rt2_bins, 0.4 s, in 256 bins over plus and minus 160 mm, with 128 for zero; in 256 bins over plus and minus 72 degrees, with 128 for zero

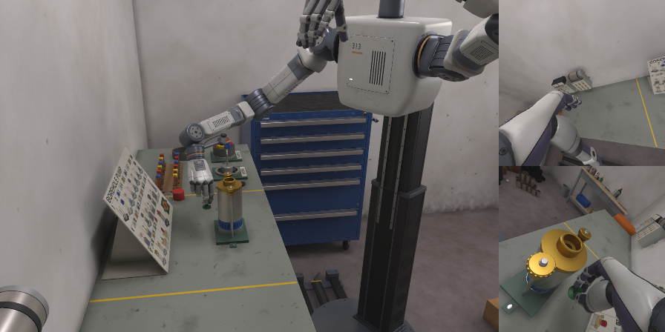R 525 -309 933, 0 0 -100, 30 95 0, 4, tips 15 36 124, 24 55 125, 6 56 125, -10 41 61, -21 40 55. L 530 191 1496, 0 0 -100, -100 0 0, 96, tips 15 12 123, 21 -106 124, 4 -106 125, -13 -107 122, -28 -104 102. Base. Camera 1175 795 1589, -56 -74 -39, -80 61 -1

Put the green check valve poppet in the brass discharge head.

0 118 134 198 128 128 143 255 128 129 127 128 127 128 128 128 128 127 129 127 128 128 127 128 128 128 128 128 128 0 128 128 128 128 128 128 128 128 128 128 128 128 128 128 128 128 128 128
